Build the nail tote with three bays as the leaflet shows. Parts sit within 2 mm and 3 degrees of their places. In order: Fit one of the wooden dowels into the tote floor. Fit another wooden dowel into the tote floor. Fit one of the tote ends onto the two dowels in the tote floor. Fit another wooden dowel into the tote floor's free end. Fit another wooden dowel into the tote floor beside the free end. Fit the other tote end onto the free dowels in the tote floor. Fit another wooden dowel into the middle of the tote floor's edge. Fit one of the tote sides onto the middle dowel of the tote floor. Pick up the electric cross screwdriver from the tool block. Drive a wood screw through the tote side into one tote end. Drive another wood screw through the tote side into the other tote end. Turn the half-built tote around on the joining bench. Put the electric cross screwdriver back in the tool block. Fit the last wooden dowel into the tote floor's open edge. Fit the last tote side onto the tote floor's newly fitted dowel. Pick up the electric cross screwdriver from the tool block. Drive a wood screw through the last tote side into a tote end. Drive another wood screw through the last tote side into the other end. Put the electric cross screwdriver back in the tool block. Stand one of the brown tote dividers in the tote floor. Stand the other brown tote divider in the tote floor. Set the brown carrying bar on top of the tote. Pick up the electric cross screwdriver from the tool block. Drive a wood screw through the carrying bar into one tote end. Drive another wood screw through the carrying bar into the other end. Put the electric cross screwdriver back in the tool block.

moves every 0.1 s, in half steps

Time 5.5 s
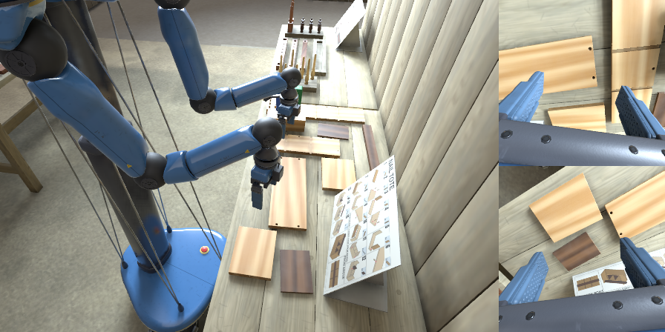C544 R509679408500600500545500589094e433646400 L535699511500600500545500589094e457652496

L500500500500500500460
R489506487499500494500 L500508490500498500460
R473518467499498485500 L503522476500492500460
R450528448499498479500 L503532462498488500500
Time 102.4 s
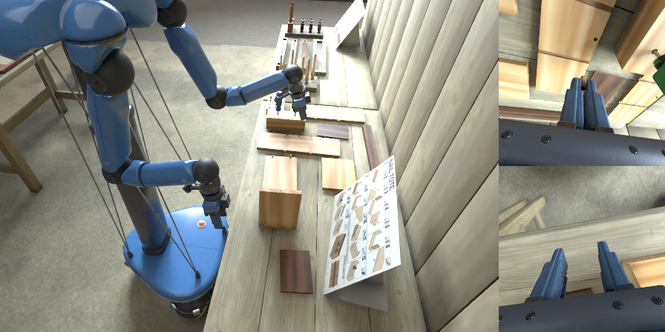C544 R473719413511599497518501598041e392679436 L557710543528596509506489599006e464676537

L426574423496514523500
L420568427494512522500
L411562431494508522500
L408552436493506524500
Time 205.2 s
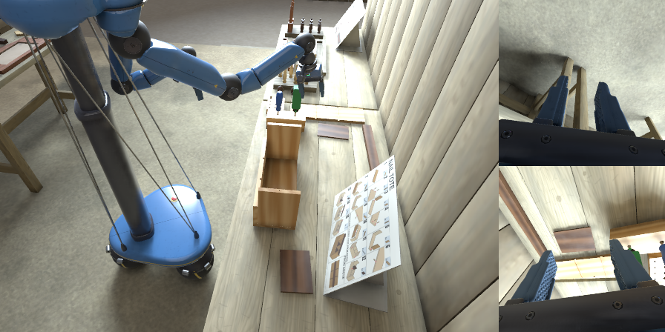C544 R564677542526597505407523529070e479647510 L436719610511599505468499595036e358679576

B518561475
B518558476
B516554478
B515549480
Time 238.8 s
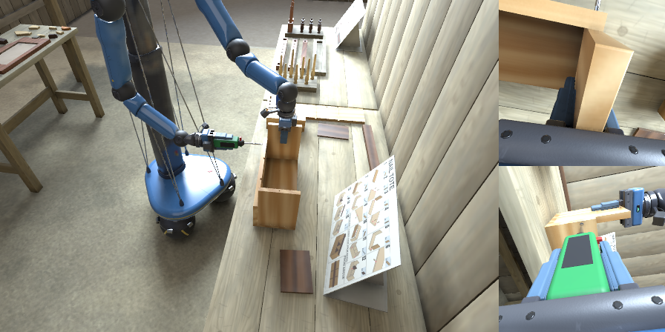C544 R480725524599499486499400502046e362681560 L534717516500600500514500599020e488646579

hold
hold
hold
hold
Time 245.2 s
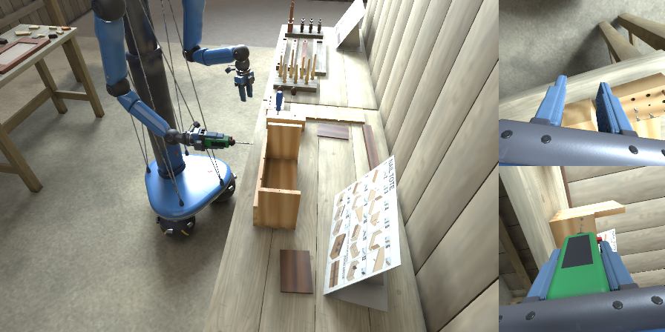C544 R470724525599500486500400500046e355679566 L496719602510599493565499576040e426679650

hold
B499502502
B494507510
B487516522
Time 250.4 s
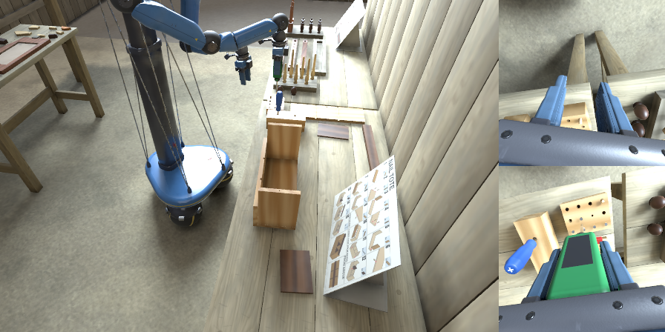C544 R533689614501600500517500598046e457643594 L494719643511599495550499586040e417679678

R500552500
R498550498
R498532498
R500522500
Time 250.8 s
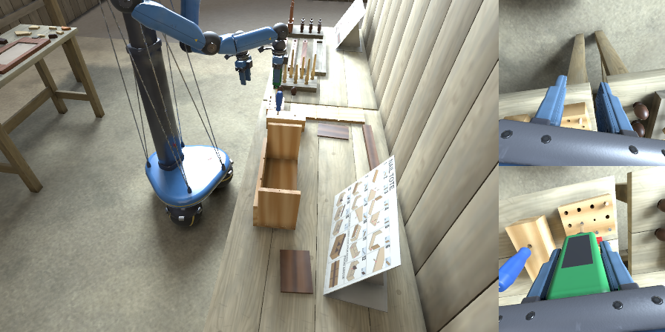C544 R533699614499600500517500598046e456643594 L495719643511599495550499586040e417679678

R498516500
R498510500
hold
hold
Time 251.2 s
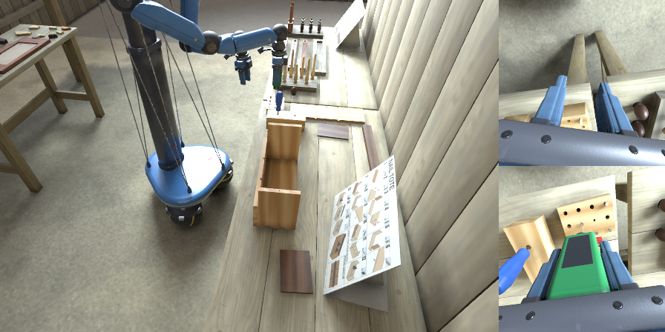C544 R533700614500600500517500598046e456643594 L494719643511599495550499586040e417679678

hold
hold
hold
R498504500
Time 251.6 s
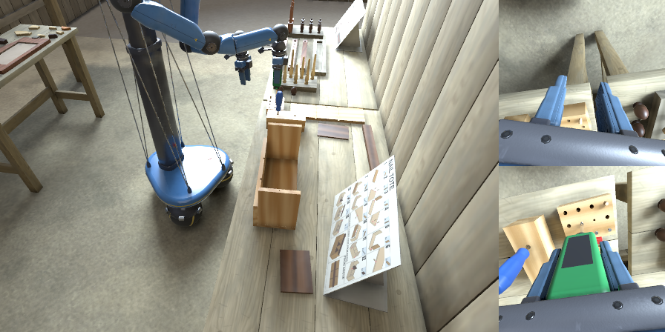C544 R533700614500600500517500598046e456643594 L494719643511599495550499586040e417679678

R498500500
hold
hold
hold
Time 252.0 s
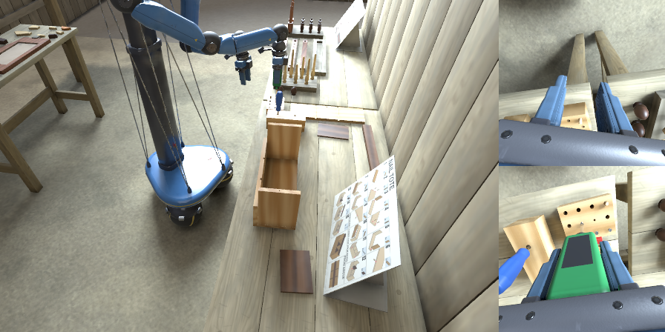C544 R533700614500600500517500598046e456643594 L494719643511599495550499586040e417679678

hold
R498488500
R500478500
R502470500
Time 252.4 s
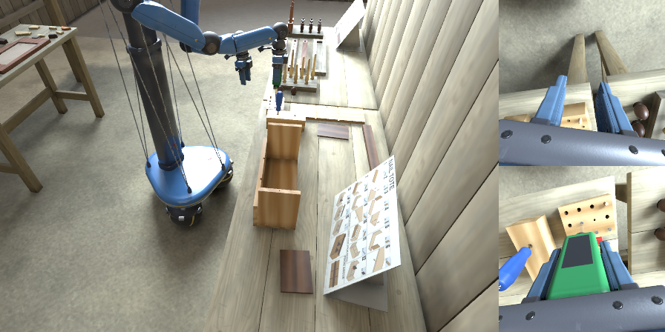C544 R533697614500600500517500598046e456644594 L495719643511599495550499586040e417679678

R500470500
R500470500
R500468500
R500462500
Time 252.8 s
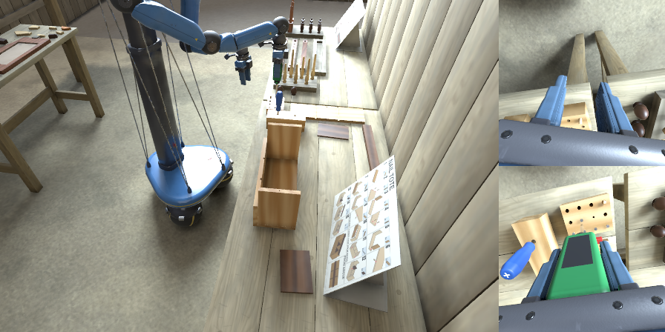C544 R533691614500600500517500598046e457643594 L494719643511599495550499586040e417679678

R500460500
R500474500
hold
R498496502
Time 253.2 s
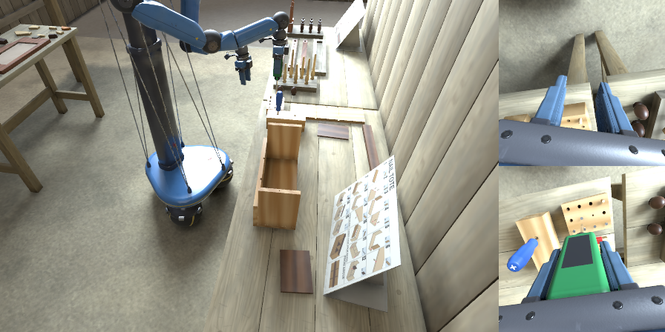C544 R533687614500600500518500598046e457642594 L494719643511599495550499586040e417679678

hold
R500504500
R498530500
R496554499498500500500
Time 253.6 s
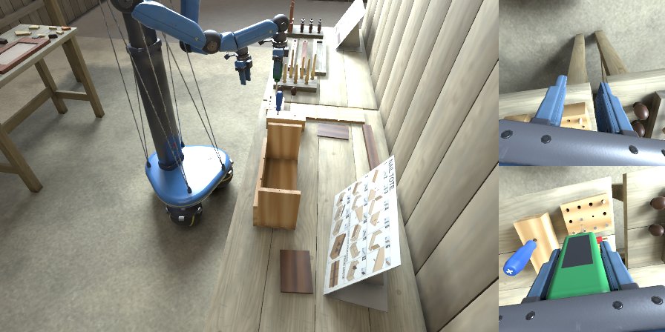C544 R533691614499600500518500598046e457642594 L494719643511599495550499586040e417679678

R496556499
R498540500
R500526500
R500516502
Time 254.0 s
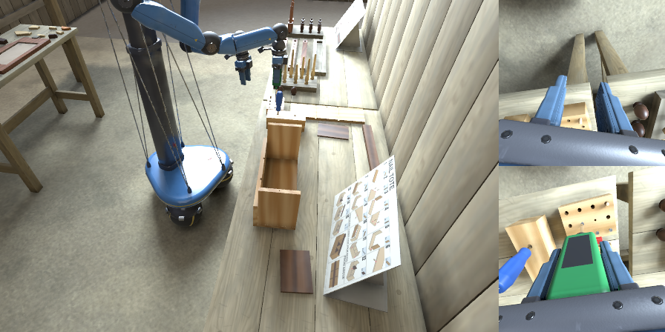C544 R533699614500600499518501598046e456644594 L494719643511599495550499586040e417679678

R498512502
R498506500
hold
hold
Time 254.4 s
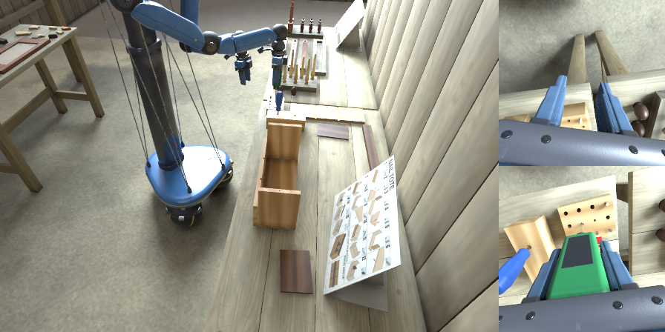C544 R533700614500600499517501598046e456644594 L494719643511599495550499586040e417679678

hold
hold
R498504500
R498500500
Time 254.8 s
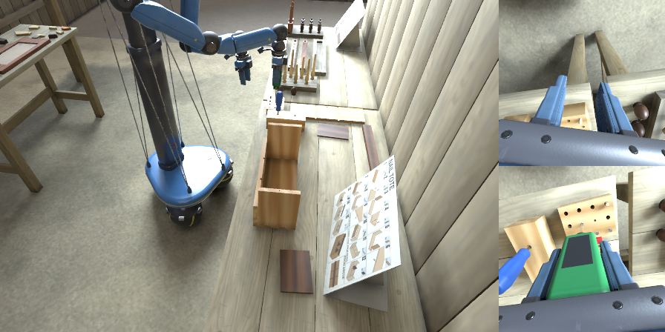C544 R533700614500600499517501598046e456644594 L494719643511599495550499586040e417679678

hold
hold
hold
hold
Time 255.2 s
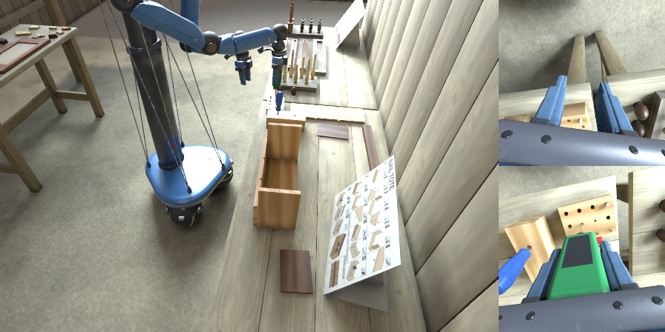C544 R533700614500600499517501598046e456644594 L494719643511599495550499586040e417679678

hold
hold
R500492500
R500484500
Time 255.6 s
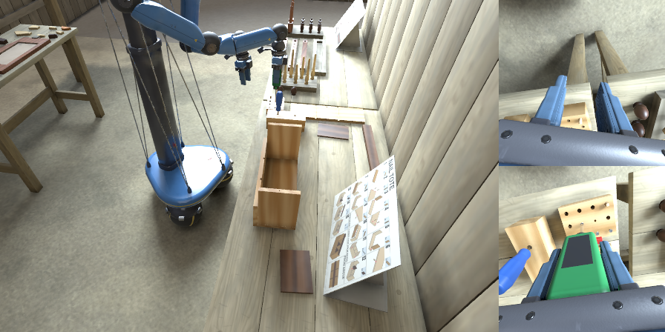C544 R533699614500600499517501598046e456644594 L494719643511599495550499586040e417679678

R500478500
R500476500
R498478500
R500478500
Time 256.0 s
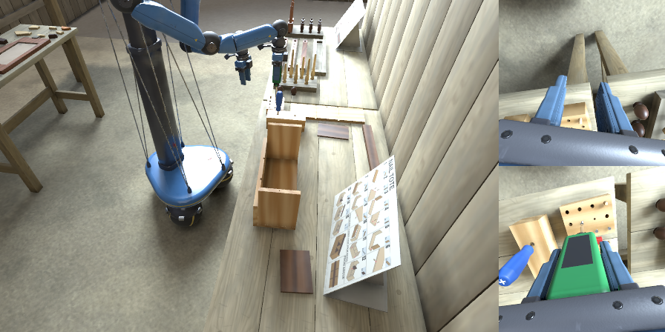C544 R533695614500600499517501598046e456644594 L494719643511599495550499586040e417679678

R500480500
R500476500
R500466500
R500456500
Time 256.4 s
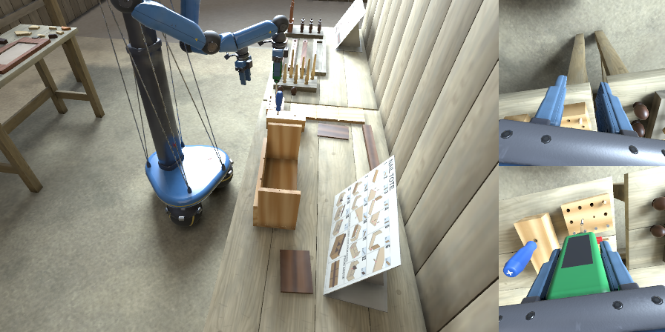C544 R533689614500600499517501598046e456643594 L495719643511599495550499586040e417679678

R500468500
hold
hold
hold
R503484496505500497500
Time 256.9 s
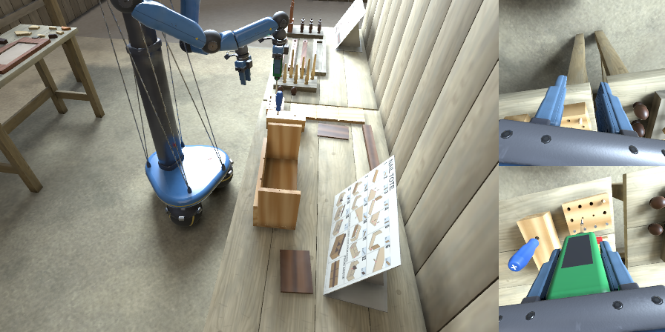C544 R533687614500600499517501598046e457642594 L494719643511599495550499586040e417679678

R508468491510500492500
R514466476520502481500
R515474460529502471500
R494486450540500466500
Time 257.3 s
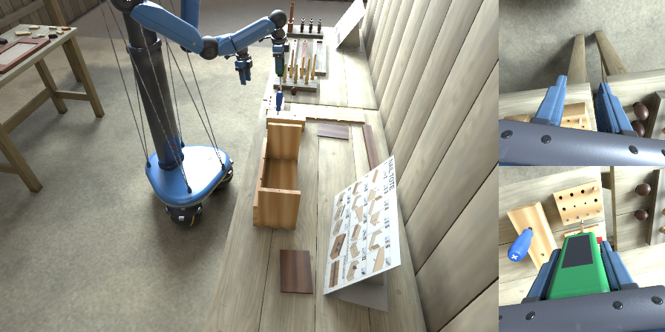C544 R536681609513598514517484597046e453649588 L494719643511599495550499586040e417679678

R470496448547498465500
R439510453546498469500
R417516463545498475500
R403518475542500479500
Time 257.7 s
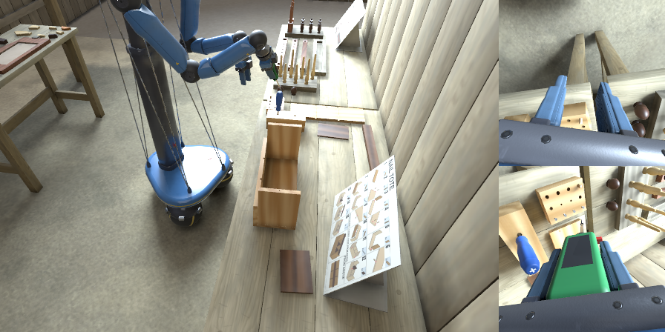C544 R524683599534582546508449585046e432668574 L495719642511599495550499586040e417679678

R400514481538500482500
R397510484533502483500
R401504485529502483500
R419500486523502484500
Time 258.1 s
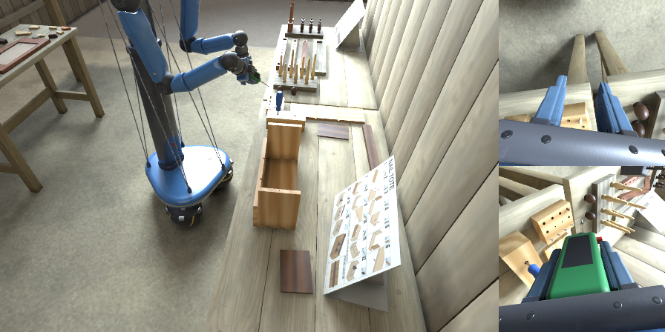C544 R502685595545562564501428569046e403680571 L494719643511599495550499586040e417679678

R441496488515502486500
R470496495507502493500
hold
R502500500500500500500
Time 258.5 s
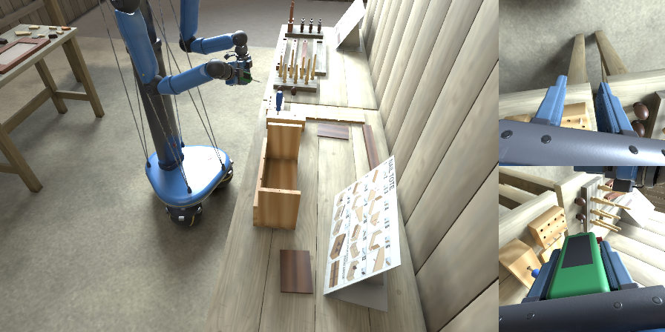C544 R494684593550554568497423564046e393681573 L494719643511599495550499586040e417679678

hold
hold
B502496499
B506489497
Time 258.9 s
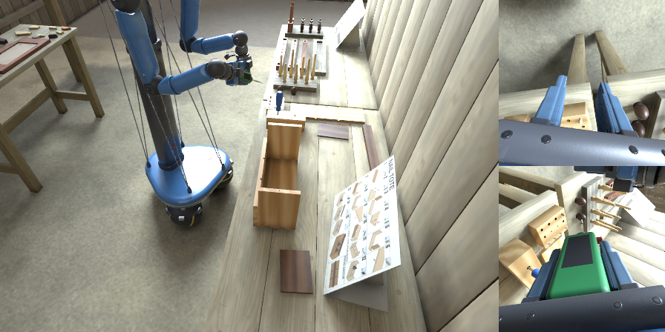C544 R494685593550554568497423564046e393681572 L494719642511599495550499586040e417679678

B511481495
B515473493
B519466492
B523460490
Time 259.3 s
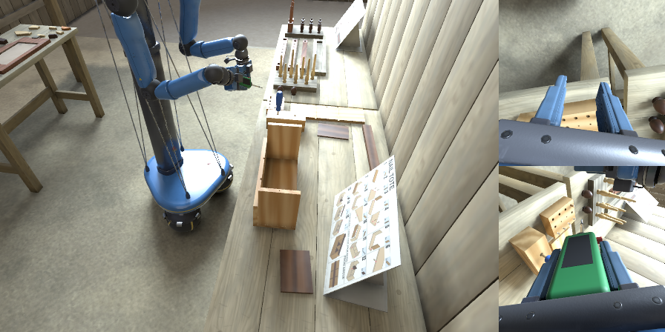C544 R493685579551555566499423564046e391681560 L495719628511599495552499585040e418679665

B526454489
R498498498 B528450487
B529446486
B531443485
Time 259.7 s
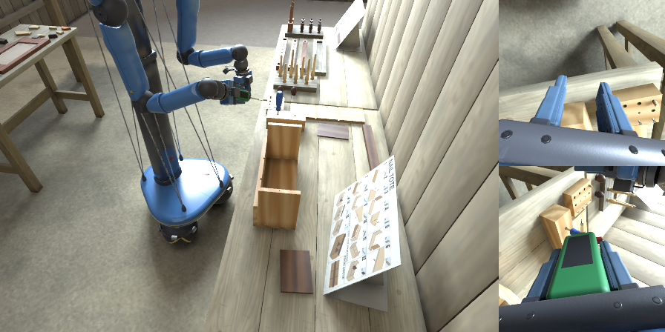C544 R491685550554554564501423564046e388681535 L494719599511599494555499583040e419679639

B532441485
B533440485
B533440485
B533440485
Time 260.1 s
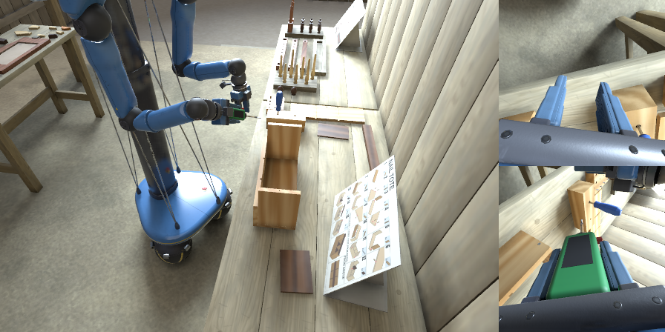C544 R486685515557554562504423564046e383681505 L491719564510599494559499581040e418679607

B532443485
B530447486
B527451487
B524455489
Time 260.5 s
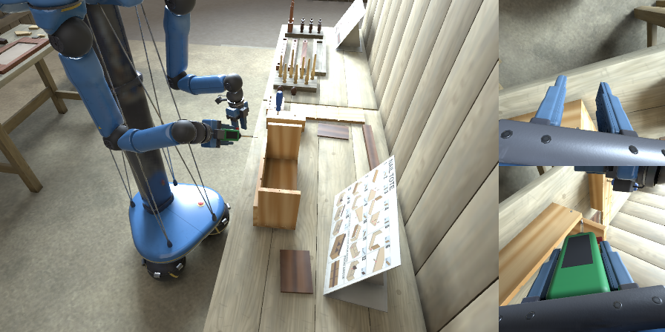C544 R480685483559554560507423563046e377681478 L488719532510599494563498578040e417679579

B521461491
B518468492
B514475493
B510483495
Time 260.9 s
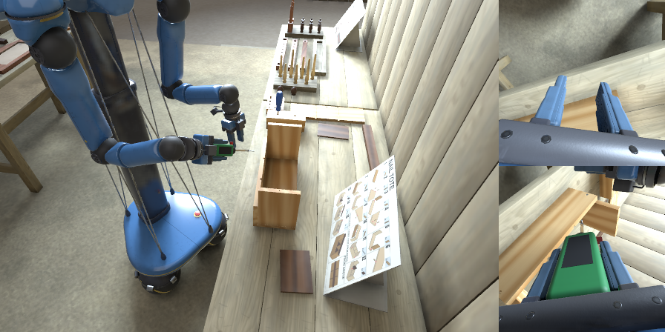C544 R476685464561554558508423563046e372681462 L485719512510599494565498576040e415679561

B506490497
hold
hold
hold
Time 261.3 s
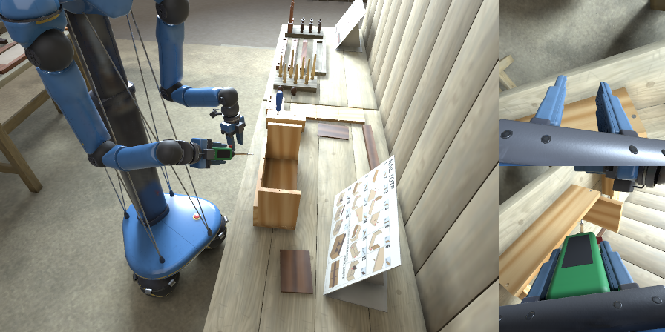C544 R475685461561554558509423563046e372681459 L484719509510599494565498576040e415679558

hold
hold
hold
R484518486516504494500 L518484490498500492505 B500500500
